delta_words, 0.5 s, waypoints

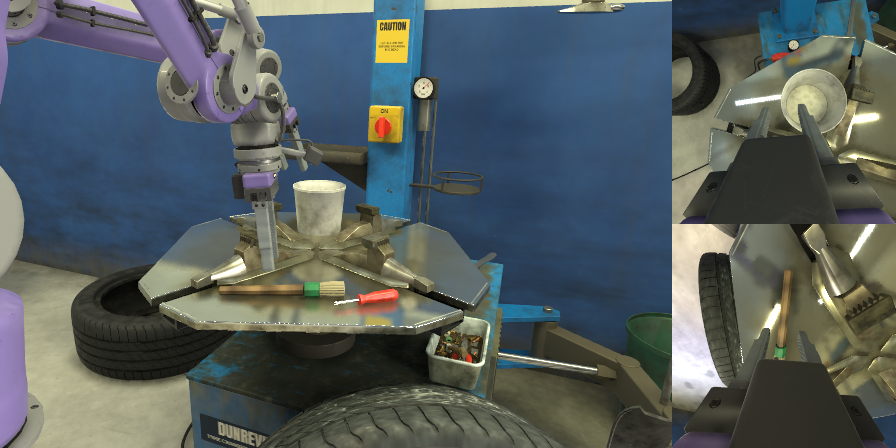R -97 257 685, 9 100 0, 0 0 100, 40. L -93 172 1054, 24 87 44, 90 -4 -43, 40. Camera 519, 1 28 96, 100 -2 0

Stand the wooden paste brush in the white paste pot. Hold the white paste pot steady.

R right 1 down 14 near 1 tipaway 0 L right 3 down 13 away 5
